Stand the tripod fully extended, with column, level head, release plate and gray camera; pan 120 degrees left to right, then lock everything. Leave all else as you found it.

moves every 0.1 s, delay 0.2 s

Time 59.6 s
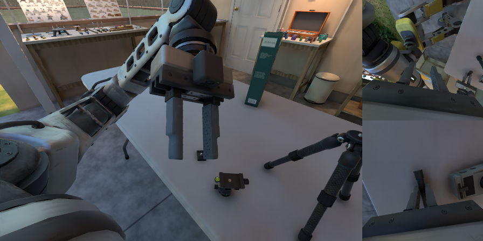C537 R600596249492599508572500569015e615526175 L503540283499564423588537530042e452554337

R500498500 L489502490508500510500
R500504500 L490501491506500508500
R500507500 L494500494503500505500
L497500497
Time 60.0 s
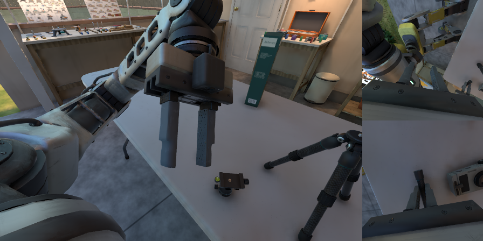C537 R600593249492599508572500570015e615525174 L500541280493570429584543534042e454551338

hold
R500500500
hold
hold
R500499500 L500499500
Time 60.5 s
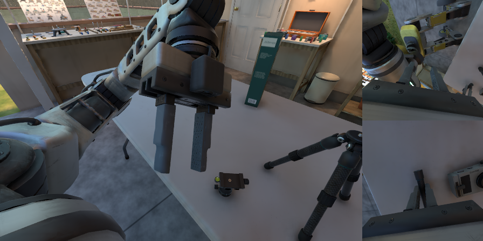C537 R600595249493599508572500570015e615526175 L499541279491571430582545534042e454550339

R500495500e500495501 L500495500e499493501
R500489500e500489501 L500490500e498487501
R500484500e500484501 L500485500e499484500
R500480500e500481500 L500481500e501481500
R500476500e500481499 L500477500e503478501
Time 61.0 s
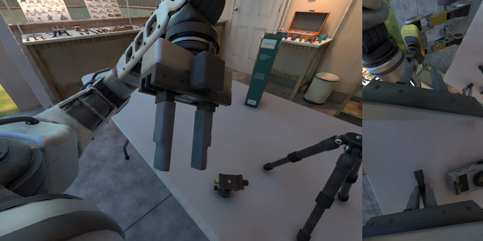C537 R600594249492599508572500570015e615526175 L499540279491571430582545534042e454549339

R500479500e500483500 L500479500e502480500
R500480500e500481500 L500480500e501480500
R500482500e500481501 L500482500e500482500
R500483500e500482501 L500483500e500482500
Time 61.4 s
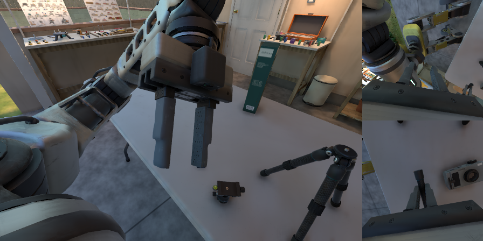C537 R600593249492599508572500570015e615526174 L499539279491571430582545534042e455549339

R500483500e500483500 L500483500e500483500
R500482500e500483500 L500482500e501483500
R500481500e500483500 L500482500e501482500
R500483500e500483500 L500484500e500483500
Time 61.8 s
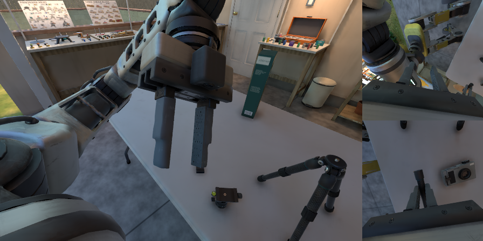C537 R600592249492599508572500570015e615525174 L499538279491571430582545534042e454548339

R500485500e500484501 L500485500e500484500
R500486500e500485501 L500485500e500485500
R500485500e500485500 L500485500e500485500
R500485500e500485500 L500485500e500485499
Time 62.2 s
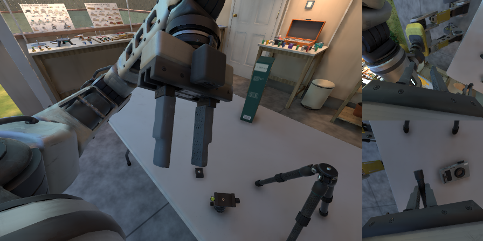C537 R600592249492599508572500570015e615525174 L499538279491571430582545534042e455548339

R500482500e500482500 L500483500e500482499
R500480500e500479500 L500480500e500480500
R500481500e500480501 L500481500e500480500
R500481500e500481501 L500481500e500481500
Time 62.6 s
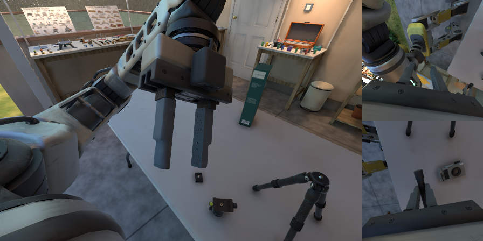C537 R600593249492599508572500569015e615526174 L499539279491571430582545534042e455549339

R500481500e500481500 L500482500e500481500
R500482500e500482500 L500482500e500482500
R500483500e500483500 L500483500e500483500
R500483500e500483500 L500483500e500483500
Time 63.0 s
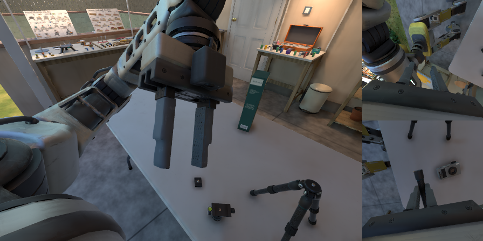C537 R600593249492599508572500569015e615525174 L499538279491571430582545534042e455548339

R500483500e500483500 L500483500e500483500
R500483500e500483500 L500483500e500483500
R500485500e500484501 L500486500e499485499
R500490500e501485501 L500491500e497488499
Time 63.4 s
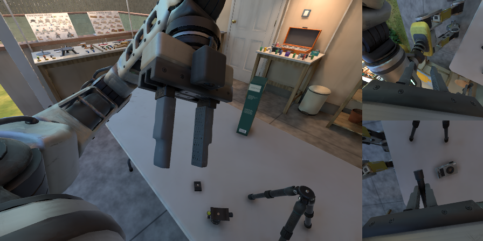C537 R600593249492599508572500570015e615525174 L499538279491571430582545534042e455548339

L500496500
hold
R500499500
hold
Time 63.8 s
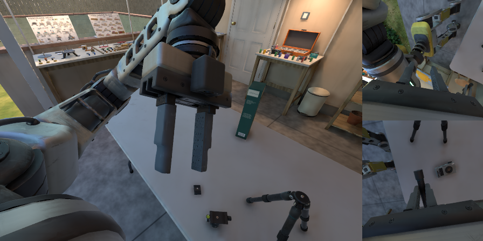C537 R600595249493599508572500570015e615525175 L499541279491571430582545534042e454549339

hold
R497498502502514506500 L502497498501494508500
R494496504503529512500 L506493495503487518500
R490493506503537517500 L515486490505480527500
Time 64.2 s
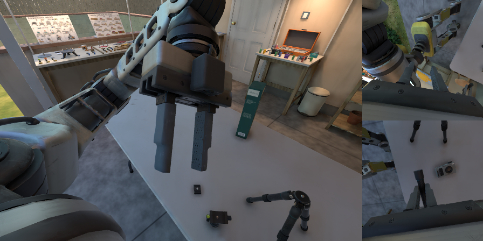C537 R600594249492599508573500568015e615525175 L499540279491571430581546535042e454549339

R486491509502539521500 L525480485507474532500
R483490511499540523500 L534476481511469535500
R482489511497540524500 L541474479515464535500
R481489511495537525500e498501496 L546476479517460533500
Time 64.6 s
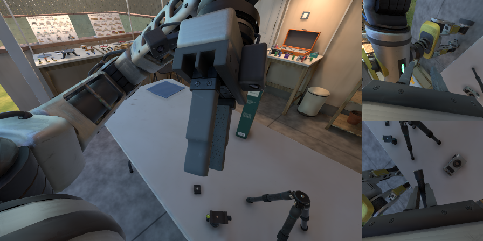C537 R595591252473594521595523520015e613528170 L507534274483571432541568561042e462538340

R480490512494534525500e499500498 L547481481519458530500
R481491513493532525500e499500498 L546487486520456526500
R481491512491530526500 L544493490520455521500
R481490511490528526500 L542499494520454516500
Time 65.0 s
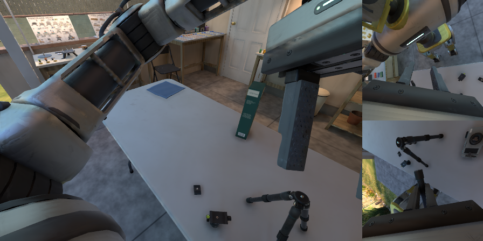C537 R586587258455583534577555467015e613529168 L527525266484581443466550580042e479514334

R481491511489527527500 L540505498520453512500e509459472
R481493512488525528500 L537512503519452507500e503463474
R481493512486524529500 L533518506518452503500e500469476
R481493512484523532500 L529524510517453498500e497474478
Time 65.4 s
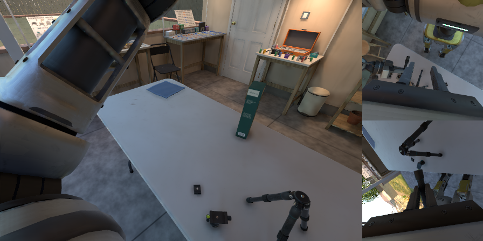C537 R578583263441568544530569434015e613530168 L544525263497593463412515546042e487495322

R481493512482522534500 L526529512515456495500e497477478
R483493511480521535500 L520531512511465493500
R485494510480519535500 L515530511508475494500
R489496508483514531500 L509524507504487496500
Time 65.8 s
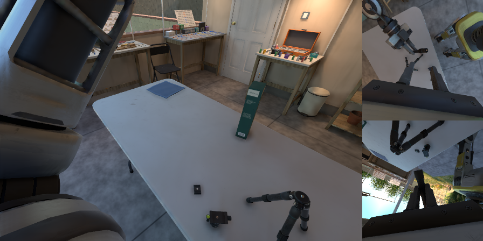C537 R570580268429548551474550417015e614530171 L556536268515598490402514484042e487483312

R494497504486509524500 L505517503
R498497502492505514500 L502509501
L500503500500500500500
hold
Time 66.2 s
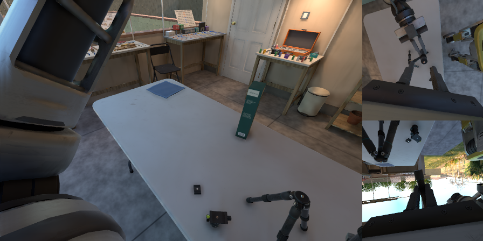C537 R566579271423531556445512418015e615533174 L560545270521598498407519469042e488481309

hold
hold
L502509500
L504517500
L505521500501500501500
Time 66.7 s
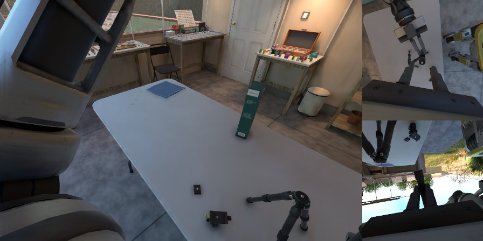C537 R566579271423530557444510418015e615533174 L560546270521598498407520469042e488481309

L505519500
L504517500
R499500500 L503515500e505502498
L502509500
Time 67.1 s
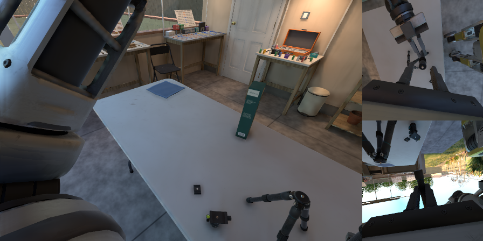C537 R566579271423530556444511418015e615533174 L562554270520598499407519469042e492484309

L500502499500500500471
L500500500
hold
hold
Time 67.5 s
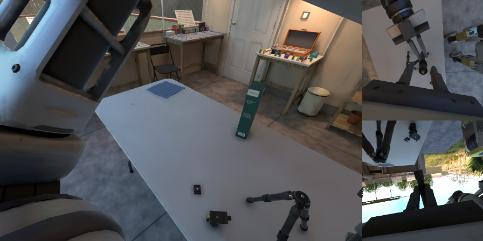C537 R566579271423530557444511418015e615533174 L563558270520598499407519469030e493484309

R500500499500500500523
L500500500500500499493
R500500500
hold
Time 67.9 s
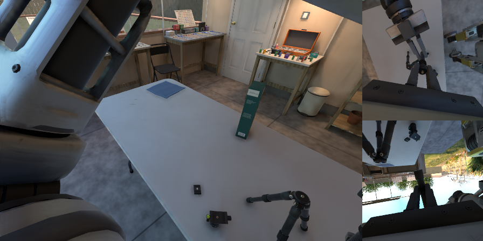C537 R566579271423530557444510418027e615533174 L563558270520598499407519469019e493484309

R501500499
R508497494
R514495490 L500499501500499501500
R516497490 L501499504499495502500
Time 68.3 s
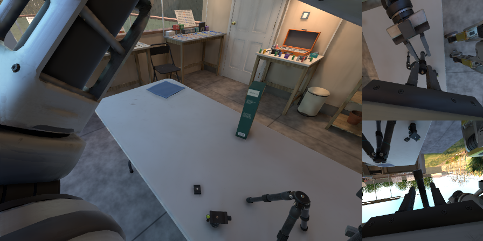C537 R566579270423530557444510418038e615533173 L563558270521598499407520469019e493484309

R514502493502500498500 L503500509498490503500
R510511499514499488500 L506500516498487504500
R504518506526498477500 L508500520498486504500
R500522510533498469500 L509500522498486504500
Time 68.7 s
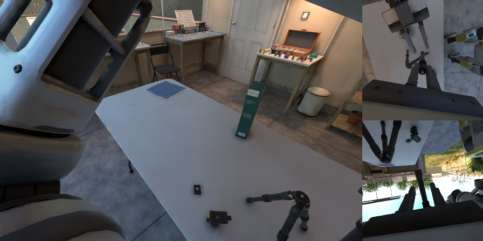C537 R572578267423530557444512418038e613534169 L563557272518598499409517462019e494485309

R499523512534498464504 L509499523498486504500
R499524513533498462500 L510499522499487504500
R499524513530497461500 L510500521500489503500
R499523512526497462500 L508501519500490503500
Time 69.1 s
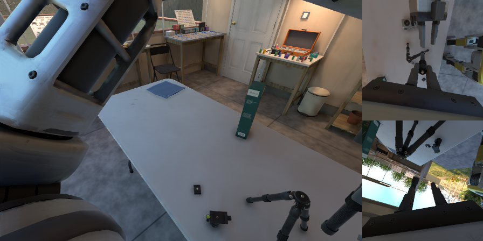C537 R573587270435532569463566434042e613537168 L567557281512599499418509443019e496487310

R499521511523497464500 L507501517499490503500e506503498
R499520510521497465500 L507501515499491502500
R499519510519497466500 L507501514500492502500
R499519510517498466500 L507502514500492502500
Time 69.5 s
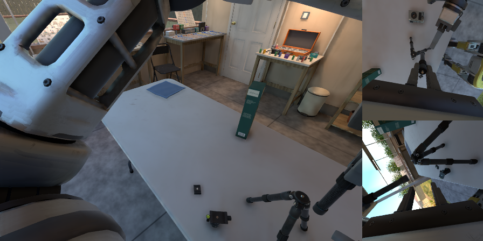C537 R572597276450534580512594467042e612544169 L571558289507600500428505431019e499490309

R500520511516498463500 L507503514500491503500
R500522512516497458500 L506505514500491503500
R500522513515496456500e482539499 L506507513500491502500
R500521512513497456500e481537501 L505510512500492502500
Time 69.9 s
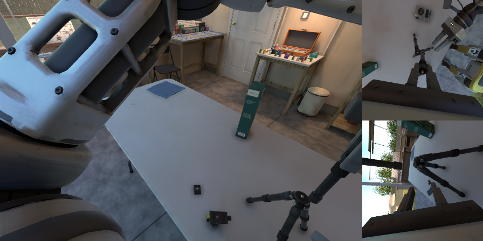C537 R572605280465535587560580492042e609557169 L574559296503600500438502422019e502492309

R501519512509498465500e485529504 L504511508501495501500
R500513511505499481500 L503511504
R499507508502499493500 L501508502500500500500
L500504501
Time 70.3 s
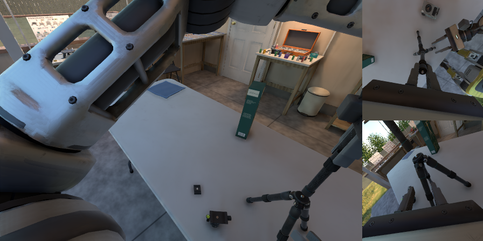C537 R572614286482534592594532507042e602572170 L576563301500600500447500415019e505496309

R500501500500500500500
hold
R500500500
hold
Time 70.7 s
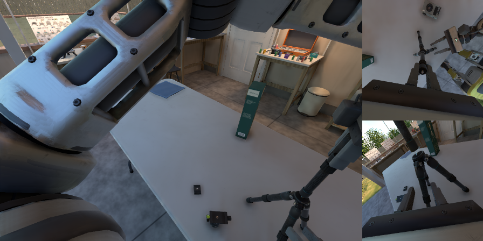C537 R572616288484533593596526508042e601574171 L576565301500600500447500415019e505497309

hold
R499501504 L501500499
R498503509500501500500 L501502499500500501500
R498504513 L501504499
R498505514499501500500 L501504500500500501500
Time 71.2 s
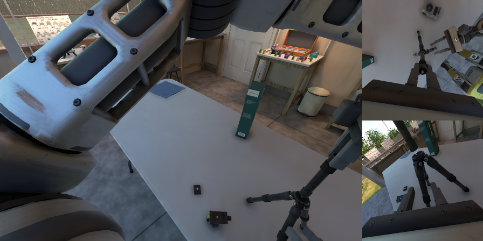C537 R572616288484533593596526508042e601575172 L576565301500600500447500415019e506497309

R498505514 L501503500
R498505512 L500502500
R499503508 L500501500
R499501504500500499473
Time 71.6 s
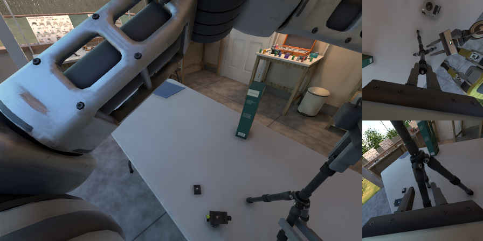C537 R571618294485534593596526506042e601577178 L577567301499600500447500415019e507498309

hold
R500500500500500500500 L500501500
hold
hold
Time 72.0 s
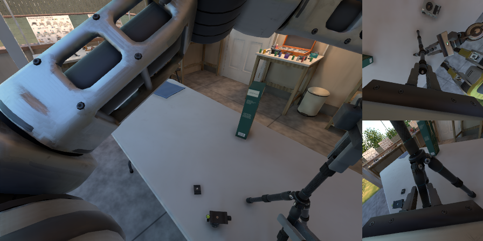C537 R571619296485534593597525506018e601578180 L577567301499600500447500415019e507498309

R500499499500500500496 L500501500500513500500
L500501500500534500500e500504503
L500501500500548500500
R500500500 L500501500500553500500
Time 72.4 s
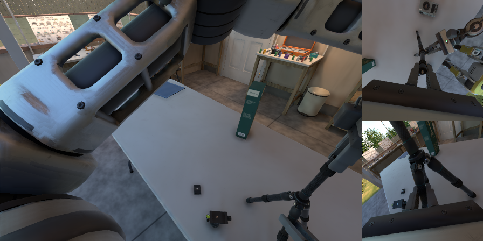C537 R571619296485534593596525506018e601578180 L577567301499600500435499424019e507499309

L499501501500554500500e499507507
L499501501500553500500
L500501500500553500500
L500501501500553500500e499508506
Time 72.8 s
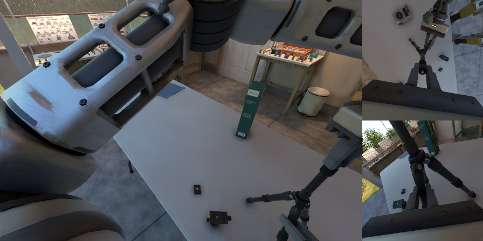C537 R571619296485534593596526506018e601578180 L576567301499600501400499492019e506502312

L500501501500553500500
L500501501500553500500
L500501501501553500500e499508505
L500501501500552500500
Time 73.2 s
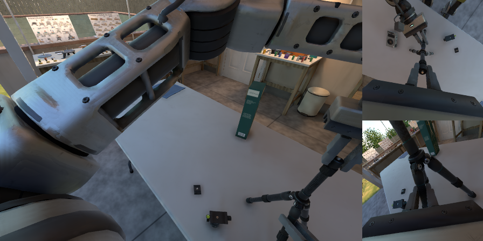C537 R571619296485534593596526506018e601578180 L576567301500600501424499565019e506505315

L500501501500552500500e499507504
L500501501500553500500
L500501500500553499500e499506504
L500501501500553499500
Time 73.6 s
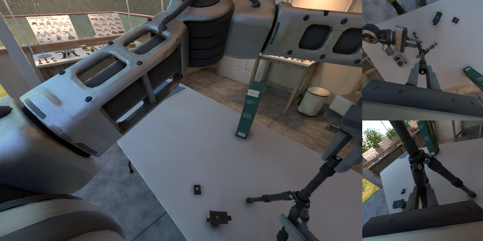C537 R571619296485534593596526506018e601578180 L576567301500600500492500600019e506509317

L501501501500553500500
L501501501500553500500e500507502
L500501501500553499500
L500501500500553499500
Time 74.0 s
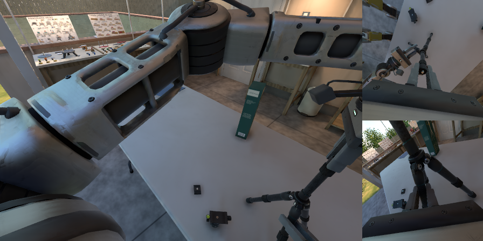C537 R571619296485534593596526506018e601578180 L576567301500600499565500576019e506512318

L501501500500552500500e501504500
L501501500500552500500
L501501500500553499500
L500501500500553500500e501505500
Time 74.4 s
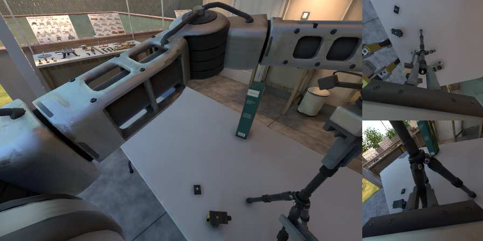C537 R571619296485534593596526506018e601578180 L576567301500600499600500508019e506515319

L501501500500553500500
L501501500500553500500
L500501500500553500500e501503500
L500501500500552500500
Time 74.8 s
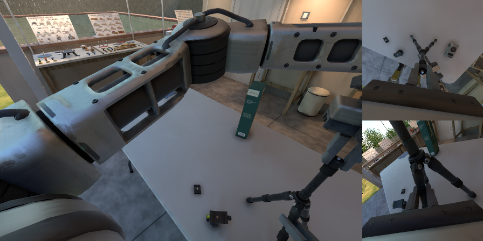C537 R571619296485534593596526506018e601578180 L577567301499600499576500435019e507517319

L500501500500550500500
L500501500500546500500e500502500
L500501500500533500500
L500501500500515500500
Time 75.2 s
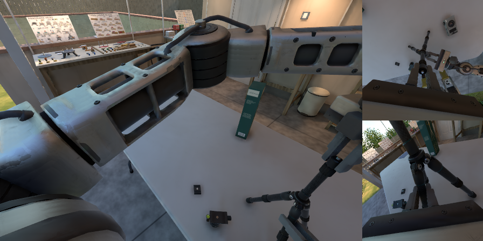C537 R571619296485534593596526506018e601578180 L577567301499600499510499401019e508519319

hold
hold
L500501500500500500511
hold
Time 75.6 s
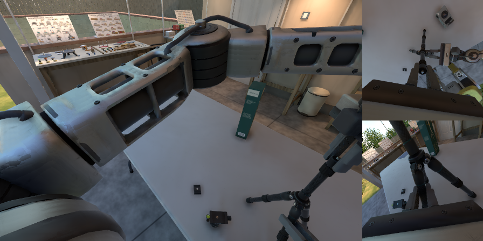C537 R571619296485534593596526506018e601578180 L577567301499600499489499401019e508519319

hold
hold
L500500500500495500500
L500500500500476500500
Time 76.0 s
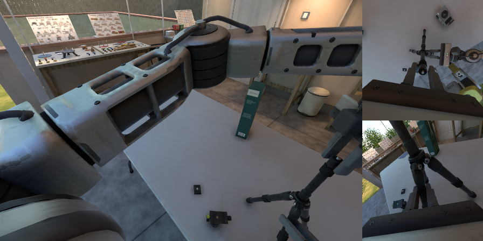C537 R571619296485534593596526506018e601578180 L577567301499600500489499401030e508519319

L500500500500457500500
L500499500500449500500e499495500
L500499500500448500500
L500500501500448500500
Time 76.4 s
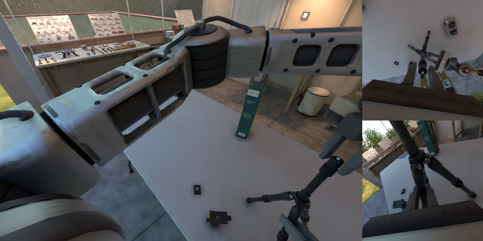C537 R571619296485534593596526506018e601578180 L577567301499600499531499405030e508519319

L500501501500448500500e498495500
L500500500500448500500
L499499500501448500500
L499500500500448501500e499494499
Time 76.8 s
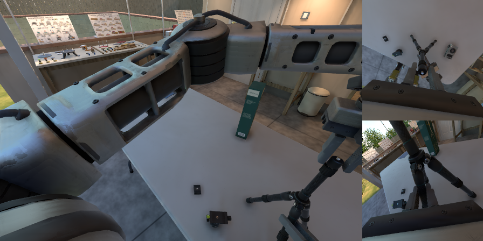C537 R571619296485534593596526506018e601578180 L577567301500600499589499454030e507517319

L500500500500448500500
L500499500501448500500
L499500500500448500500e500493498
L500500499500448500500
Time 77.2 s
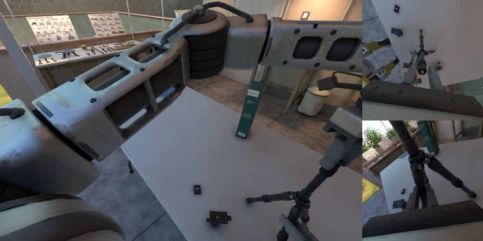C537 R571619296485534593596526506018e601578180 L577567301501600500596500529030e506515319

L500500500500448501500
L500500500500448501500e501494497
L500500500500448500500
L500499499500448500500e499492497
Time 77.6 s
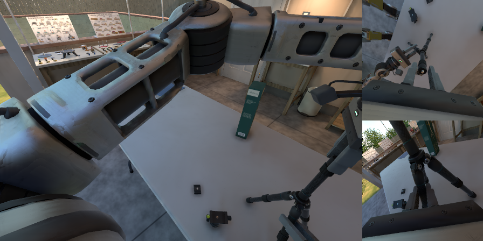C537 R571619296485534593596526506018e601578180 L576567301500600500548500588030e506512318

L500500500500448500500
L500500500500448500500
L500500500500448500500e500492496
L500500500500448500500
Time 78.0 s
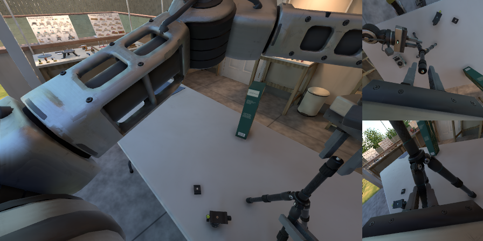C537 R571619296485534593596526506018e601579180 L576567301500600500473500596030e506509316

L500500500500449500500
L500500500500453500500e499492496
L500500500500460500500
L500499500500476500500
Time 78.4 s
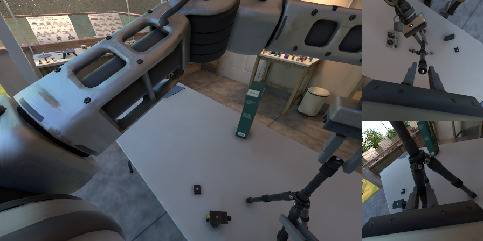C537 R571619296485534593596526506018e601578180 L576567301500600500414500551030e506507315

L500500500500492500484
hold
hold
hold
